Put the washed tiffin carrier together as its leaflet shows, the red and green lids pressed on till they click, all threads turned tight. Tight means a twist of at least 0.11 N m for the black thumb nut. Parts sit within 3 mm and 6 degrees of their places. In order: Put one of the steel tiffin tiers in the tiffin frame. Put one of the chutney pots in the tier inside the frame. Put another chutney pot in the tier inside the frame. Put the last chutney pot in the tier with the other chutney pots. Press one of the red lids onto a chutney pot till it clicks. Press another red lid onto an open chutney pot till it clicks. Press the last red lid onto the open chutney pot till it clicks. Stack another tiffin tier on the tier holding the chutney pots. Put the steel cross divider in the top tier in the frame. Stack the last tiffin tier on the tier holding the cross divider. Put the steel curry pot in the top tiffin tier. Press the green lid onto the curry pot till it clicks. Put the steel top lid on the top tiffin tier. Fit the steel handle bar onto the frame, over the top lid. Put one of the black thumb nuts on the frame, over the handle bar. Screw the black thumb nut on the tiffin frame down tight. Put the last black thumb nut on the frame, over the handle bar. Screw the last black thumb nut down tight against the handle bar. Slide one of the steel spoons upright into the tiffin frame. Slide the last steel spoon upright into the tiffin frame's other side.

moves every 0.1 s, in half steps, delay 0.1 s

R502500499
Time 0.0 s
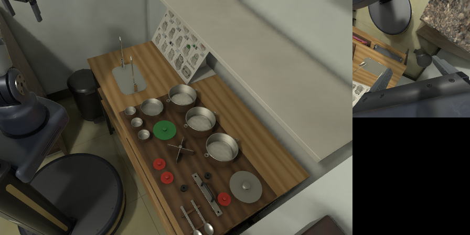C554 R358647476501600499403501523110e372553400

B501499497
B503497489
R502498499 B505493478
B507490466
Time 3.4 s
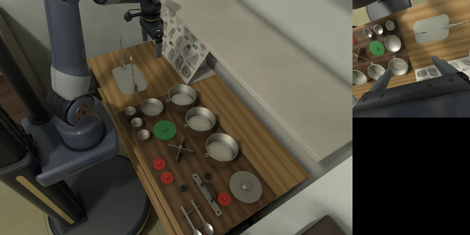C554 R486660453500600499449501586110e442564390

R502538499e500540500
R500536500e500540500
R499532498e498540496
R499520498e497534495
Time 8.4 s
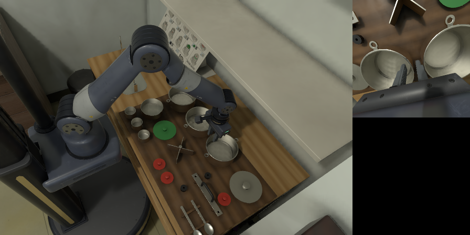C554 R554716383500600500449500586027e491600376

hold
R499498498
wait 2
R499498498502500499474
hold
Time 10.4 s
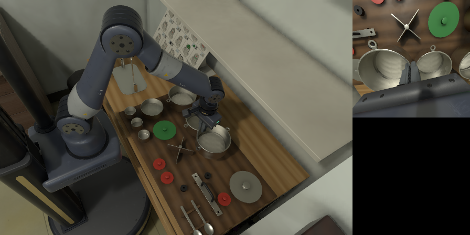C554 R538698382501600501434500575004e472585374

R419424501498472501500
R417428511500472500500
R417438526501470502500
R416446542501470502500
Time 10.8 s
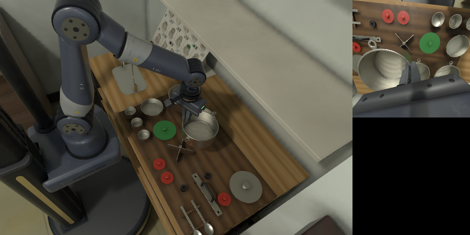C554 R521681382501600500420501560004e449576372

R422458559500472500500
R425468571500472500500
R426472577501472502500
R428474578501472502500
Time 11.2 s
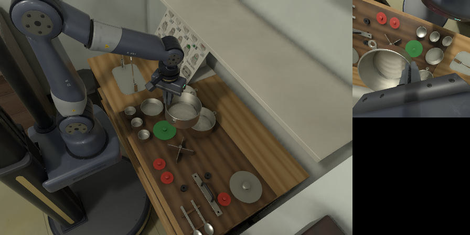C554 R501670397501600500407501538004e428574370

R427476581500472500500
R426476581500472500500
R427474581501472502500
R427474581501472502500
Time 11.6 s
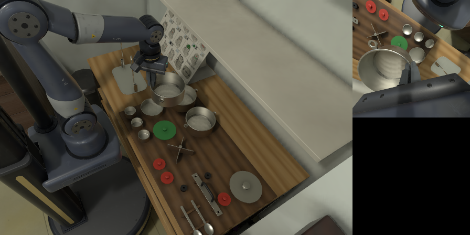C554 R487666412501600499402501520004e423574366

R427476581501474502500
R427478581503474501500
R427482585503472501500
R430486586501472502500
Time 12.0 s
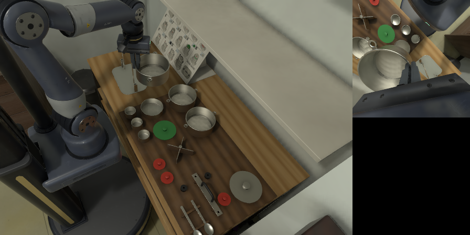C554 R469660432501600500400501497004e425574365

R433494587501474502500
R432500590501472502500
R433506591501472502500
R434510591501474502500
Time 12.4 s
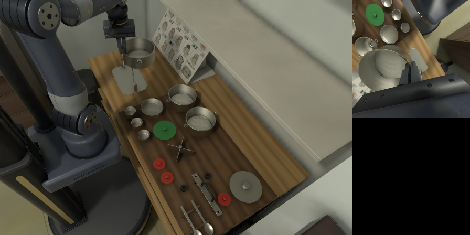C554 R454660450500600499403500476004e429574376

R440512584503476501500
R445510577502476499500
R459506559502482499500
R472504540501488502500
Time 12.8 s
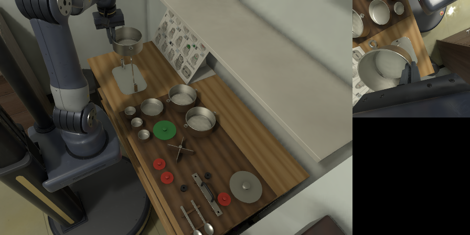C554 R443662466500600499408500460004e430575386

R486502518
hold
hold
R502498499
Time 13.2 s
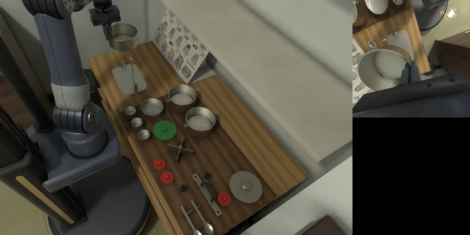C554 R439663471499600500410499456004e430577391

R502498499501500497500
hold
hold
hold
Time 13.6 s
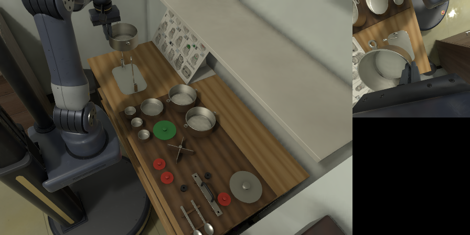C554 R439663472500600500410500456004e430577391

hold
hold
R504498498
hold
R503498496
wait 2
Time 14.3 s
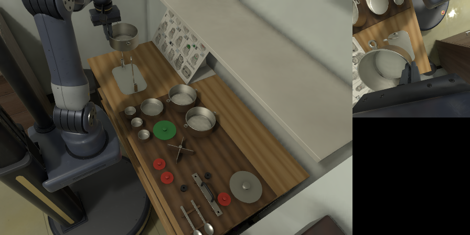C554 R440663471500600500410500456004e430577391

R506512493500496500500
R509528491500494500500
R507542492
R503550496
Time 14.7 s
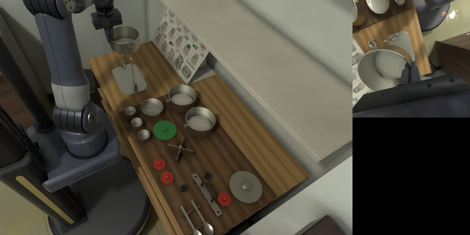C554 R441667470500600500412500453004e431577392

R502546499
R500534500
R501518497
hold
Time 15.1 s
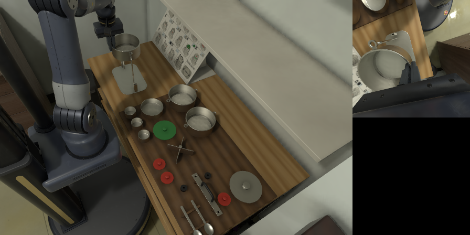C554 R441677470500600499412500453004e431578395

hold
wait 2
R499500498
R499504498
R499508498
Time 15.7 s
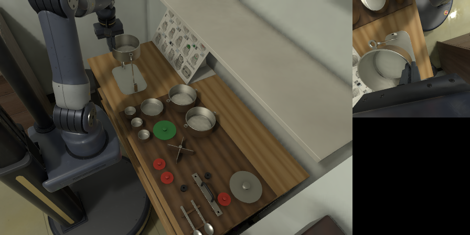C554 R441677470500600500412500453004e431578396

R499508498
R499508498
R502508499
R502506499
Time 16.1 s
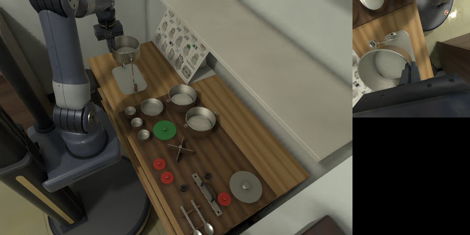C554 R441679470500600500412500453004e431578397

R501502497
hold
hold
R501518497
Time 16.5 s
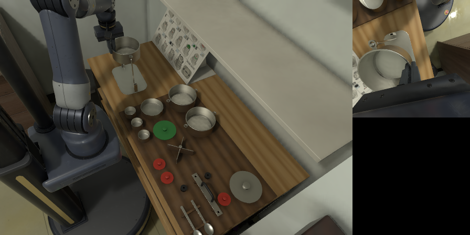C554 R441680470500600500412500453004e431578397

R502538499
R502558499
R501572497
R501578497502500499500
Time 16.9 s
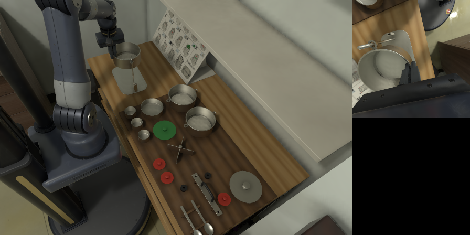C554 R441690470500600500412500453004e432580401

R502576499
R502576499
R502574499
R502560499
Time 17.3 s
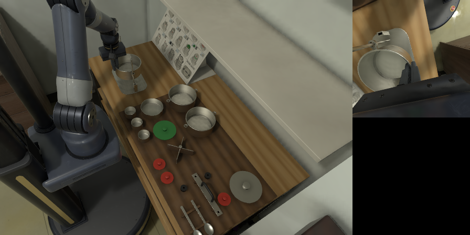C554 R441708470500600500412500453004e433585412

R502542499
R500528500
R500518500
hold
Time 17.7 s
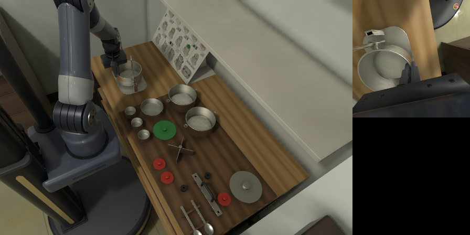C554 R441717470500600500412500453004e434589420

R501502497
hold
hold
R501500497
hold
hold
R501500497500500500526
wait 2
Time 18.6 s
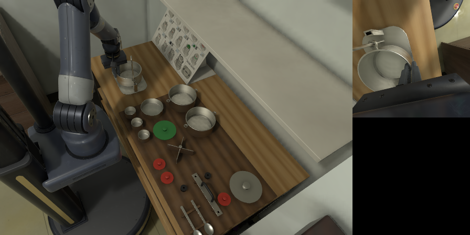C554 R441717470500600500412500453011e434590420

R502498499
hold
hold
R499490498
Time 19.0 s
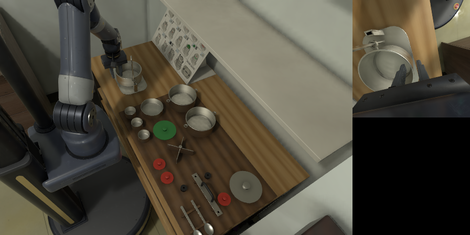C554 R441717470500600500412500453030e434590420

R499472498
R501454493500504500500
R505440487500508500500
R511426477500514500500
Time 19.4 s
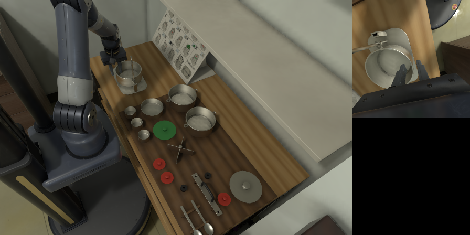C554 R441710470500600500411500454030e434587416

R515414466500522500500
R522416452500528500500
R529434435498530501500
R538458420498532501500
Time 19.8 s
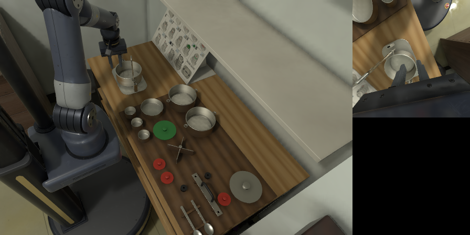C554 R446691459500600500404500473030e433578395

R542488410500532500500
R542512407500530500500
R545526408500528500500
R544532411500528500500
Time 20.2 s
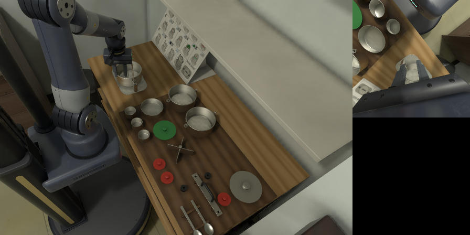C554 R454691442500600501400500494030e432575384

R544532411497526499500
R542532412497526499500
R543534409499526498500
R544532411499526498500
